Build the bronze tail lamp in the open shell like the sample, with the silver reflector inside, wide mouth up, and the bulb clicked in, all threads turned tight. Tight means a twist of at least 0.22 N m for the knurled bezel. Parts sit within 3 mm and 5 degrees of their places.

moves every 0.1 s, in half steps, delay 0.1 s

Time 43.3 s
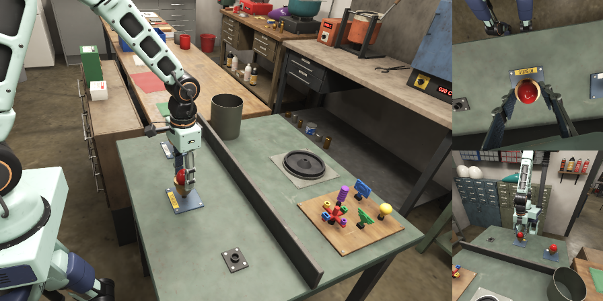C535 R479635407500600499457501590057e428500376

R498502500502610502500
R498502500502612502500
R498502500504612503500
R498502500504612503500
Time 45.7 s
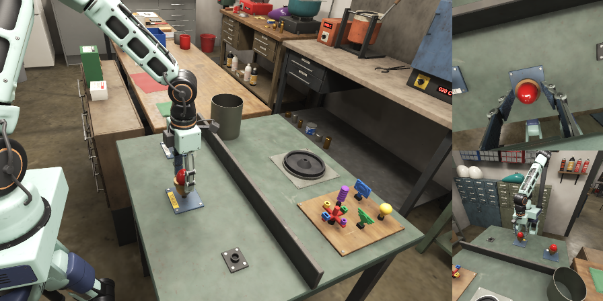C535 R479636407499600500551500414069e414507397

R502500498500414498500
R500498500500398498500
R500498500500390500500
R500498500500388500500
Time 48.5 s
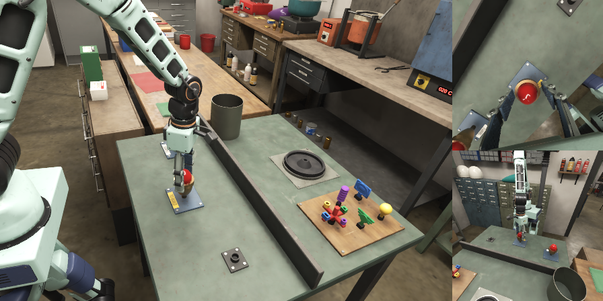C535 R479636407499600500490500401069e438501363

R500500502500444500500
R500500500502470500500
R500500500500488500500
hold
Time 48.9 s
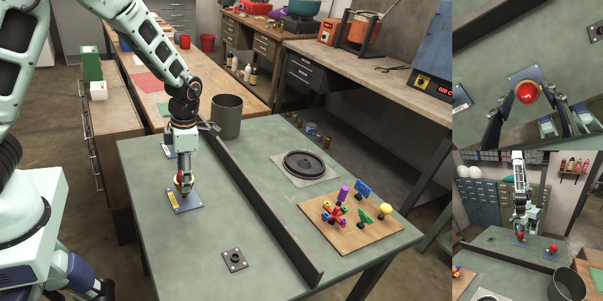C535 R479636407499600500527500404069e440502361

R500500500500500500500
R500500500502500500484
hold
R500500500
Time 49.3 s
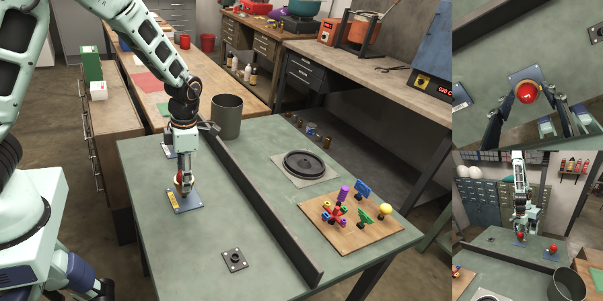C535 R479635407499600500528501404066e440502360

hold
hold
hold
R500500500498508500492
R500500500498540500500
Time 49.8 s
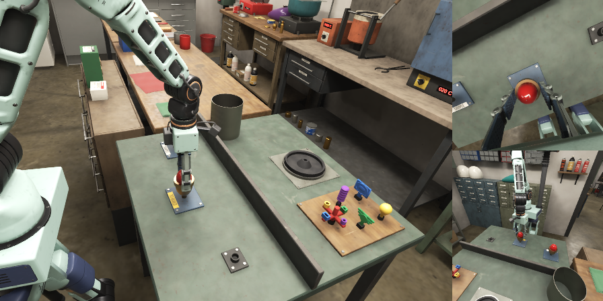C535 R479635407499600501528501404058e440502360

R500500500500576500500
R500500500500596500500
R500500500498606502500
R500500500500610502500
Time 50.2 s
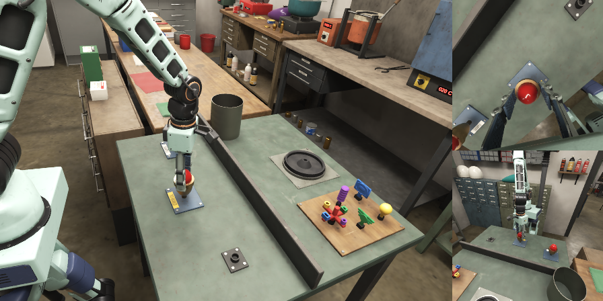C535 R479635407499600501480500402058e438501363

R500500500500610502500
R500500500498610502500
R500500500498612502500
R500500500500610502500e482500526
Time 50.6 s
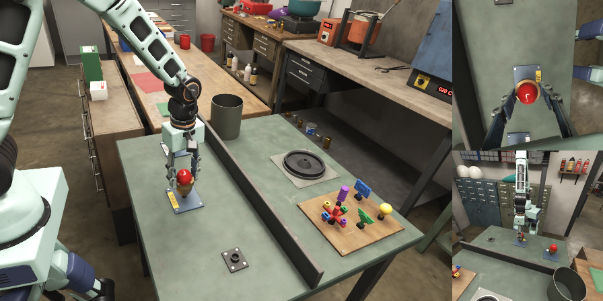C535 R479636407499600501420500440058e434500367

R500500500500612502500
R500500500500610502500
R500500500499610504500
R500500500499612504500
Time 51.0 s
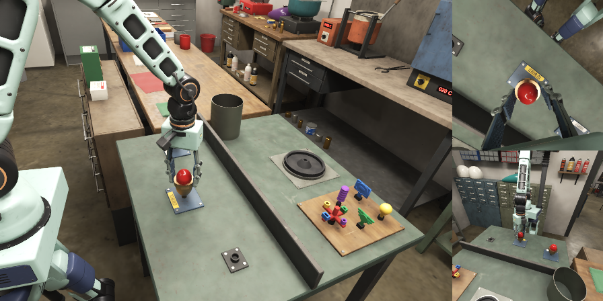C535 R479636407500600500404500529058e430500372

R500500500502610502500
R500500500502610502500
R500500500502610502500
R500500500502610502500
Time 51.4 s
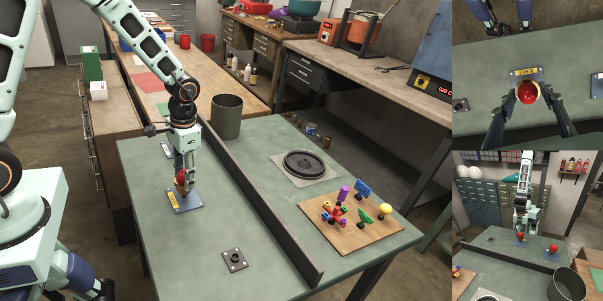C535 R479636407500600499457501590058e428501376

R500500500502612500500
R500500500502610500500
R500500500502610500500
R500500500502610500500e482504526
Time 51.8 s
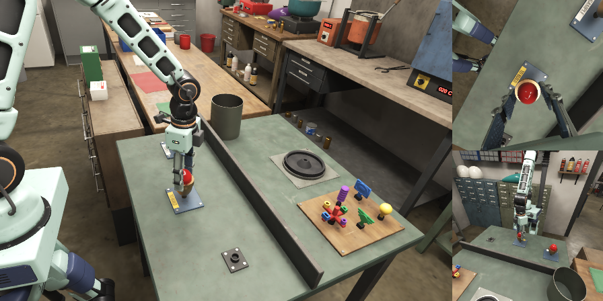C535 R479636407499600499538501592058e425501381

R500500500502610500500
R500502500500610500500
R500502500500608500500
R500502500500608500500
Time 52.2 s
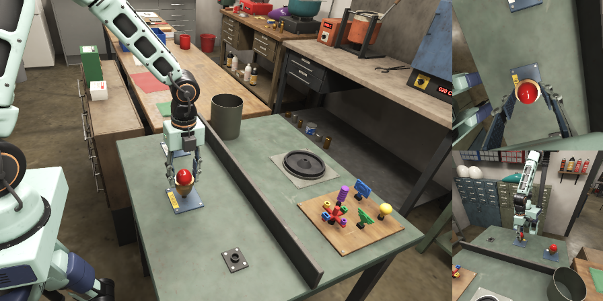C535 R479636407499600500594501534058e422503386

R500502500500610502500
R500502500498612502500
R500502500500610502500
R500502500500606502500
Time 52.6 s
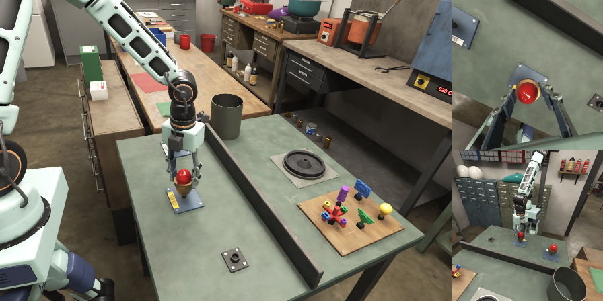C535 R479636407500600500593500464058e417504392

R500502500500598502500
R500502500500576502500e483518532
R500502500500554502500e483520530
R500502500500528502500
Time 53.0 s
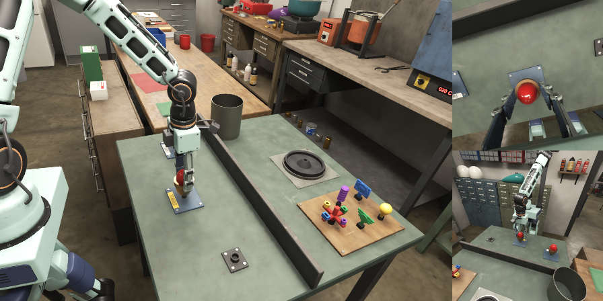C535 R479636407500600500538500407058e413508399

hold
hold
R500502500502498500511
hold
hold
